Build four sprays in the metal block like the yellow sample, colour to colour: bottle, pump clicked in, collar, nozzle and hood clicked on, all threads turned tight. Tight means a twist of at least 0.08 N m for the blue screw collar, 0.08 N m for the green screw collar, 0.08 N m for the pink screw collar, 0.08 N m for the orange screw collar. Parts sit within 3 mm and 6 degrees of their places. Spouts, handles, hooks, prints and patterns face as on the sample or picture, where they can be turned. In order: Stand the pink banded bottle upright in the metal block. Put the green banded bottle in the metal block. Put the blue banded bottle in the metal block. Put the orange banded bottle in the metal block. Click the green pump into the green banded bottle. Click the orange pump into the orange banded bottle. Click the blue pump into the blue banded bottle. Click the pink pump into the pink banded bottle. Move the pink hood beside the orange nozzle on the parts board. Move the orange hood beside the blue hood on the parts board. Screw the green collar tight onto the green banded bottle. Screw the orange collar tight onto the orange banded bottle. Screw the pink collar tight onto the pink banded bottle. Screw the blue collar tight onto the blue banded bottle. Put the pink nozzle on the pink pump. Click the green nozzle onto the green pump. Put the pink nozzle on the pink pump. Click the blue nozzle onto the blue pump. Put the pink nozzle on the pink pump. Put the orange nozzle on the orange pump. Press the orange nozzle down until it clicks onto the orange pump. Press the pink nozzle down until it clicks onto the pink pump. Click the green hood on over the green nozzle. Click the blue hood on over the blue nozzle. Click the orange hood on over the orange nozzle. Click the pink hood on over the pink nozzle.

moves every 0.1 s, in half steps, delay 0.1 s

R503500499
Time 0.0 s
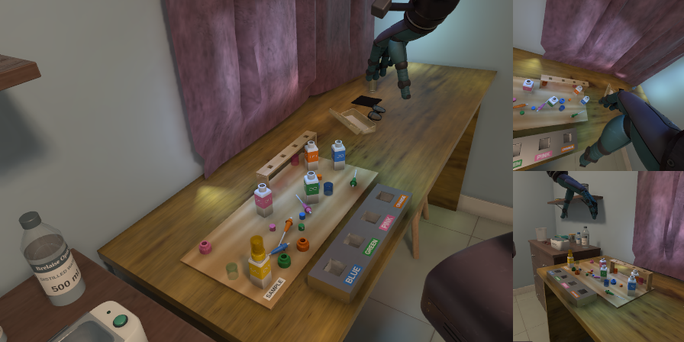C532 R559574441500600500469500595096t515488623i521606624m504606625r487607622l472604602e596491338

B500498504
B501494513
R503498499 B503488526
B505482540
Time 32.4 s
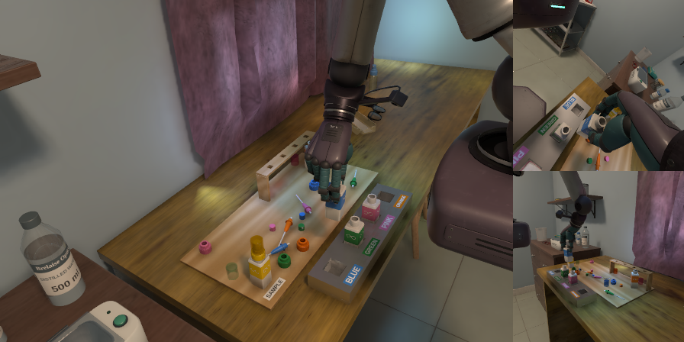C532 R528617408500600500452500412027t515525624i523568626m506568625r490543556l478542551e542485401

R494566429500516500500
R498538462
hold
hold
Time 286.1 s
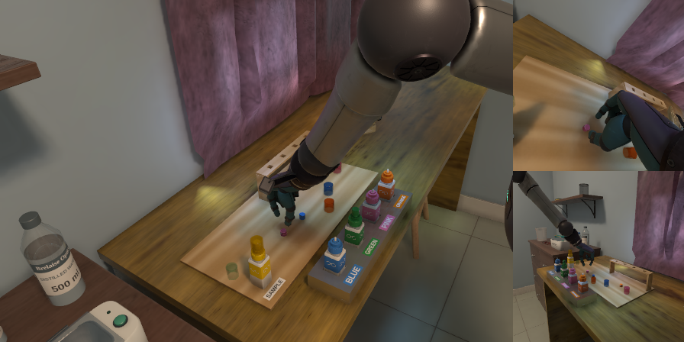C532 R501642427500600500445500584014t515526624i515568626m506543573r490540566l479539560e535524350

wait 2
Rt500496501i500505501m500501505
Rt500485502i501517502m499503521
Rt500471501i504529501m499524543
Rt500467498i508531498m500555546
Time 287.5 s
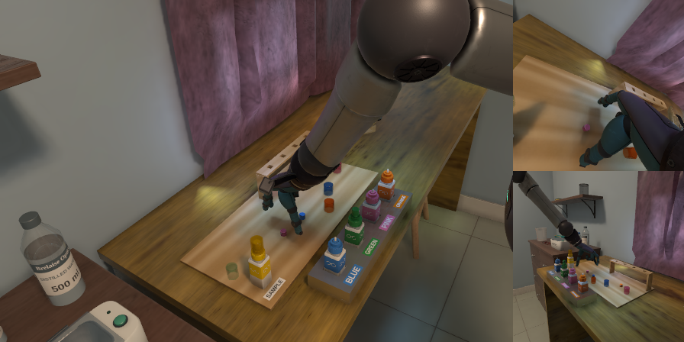C532 R501642427500600500445500584096t515487623i523604625m506606625r490540566l479539560e535524350

hold
R502498501500506500500t500517502i500488501m500488500
R502498501500516500500
R502500501500540500500i500489500m500489500
R504502501500564500500t500509499i500491499m500488500e504464549
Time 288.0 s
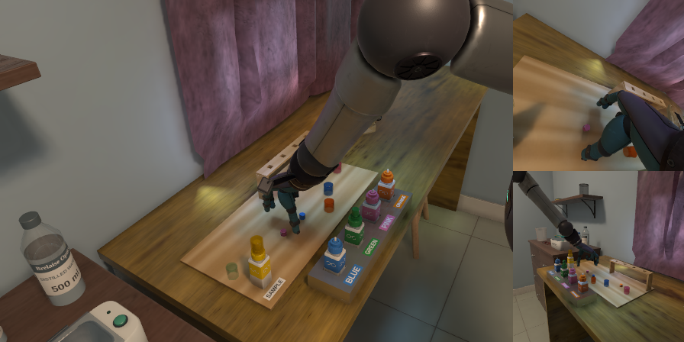C532 R501642427500600500448500585081t515500625i523595626m506598625r490540566l479539560e535523351

R502504501500586500500t500509500i500490500m500488500e503460579
R502502501500598500500t500511500i500489500m500488500e501466606
R500502500500604500500t500512500i500488500m500488500e499480622
R502500501500608500500t500509500i500489500m500488500e498500630
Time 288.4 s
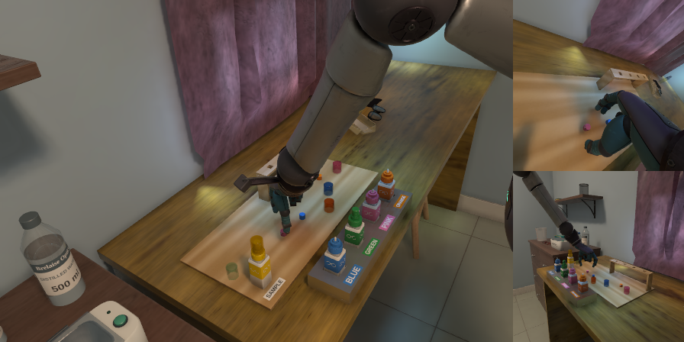C532 R501643427500600500490500599057t515511625i523583626m506584626r490540566l479539560e536517362

R502500501501606498500t500509500i500488500m500488500e496522625
R504500500501602498500t500509500i500489500m500489500e497536617
R504500500499582497500t500508500i500494500m500494500e498538596
R506502500498562499500t500504500i500496500m500496500e501532574
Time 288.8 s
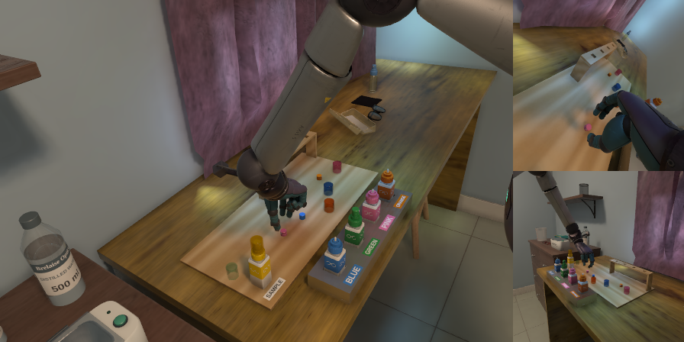C532 R501643427500600500550500587032t515523625i523569626m506570626r490540566l479539560e536519382

R504500501498536499500t500502499m500498499e502522548
R504500501t501506498i500496499m500496499r500500498l500500498
Rt500501500i501500500m500499500r500500501l500501500e502506516
Ri500501500r500500501l500501500
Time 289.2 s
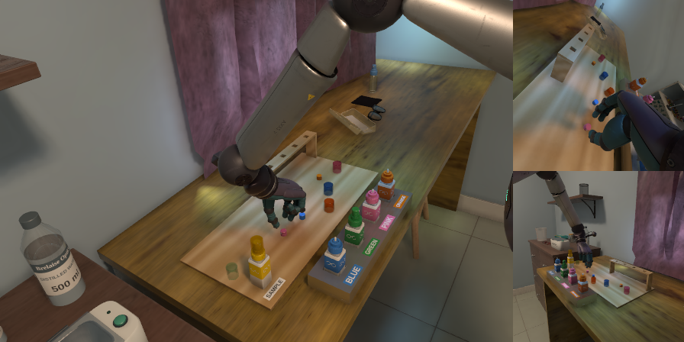C532 R501644427500600500572500569022t515528624i523565626m506565625r490540566l479539560e536523392

Rl500500501
hold
hold
R503502499502490501500
R502506501502480501500
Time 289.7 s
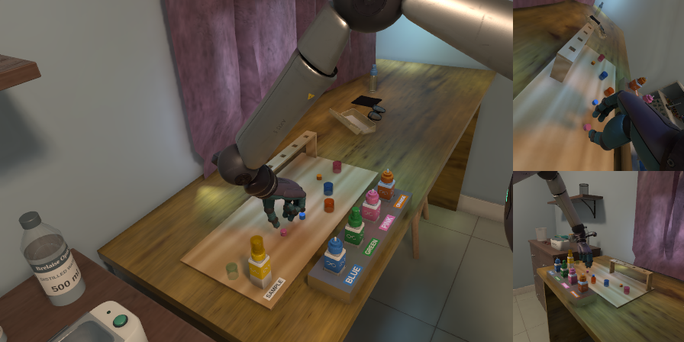C532 R501644427500600500573500569022t515528625i523566626m506565625r490540566l479539560e536523393

R502516501502474501500
R502528501500472500500
R504536501500480500500
R504538501
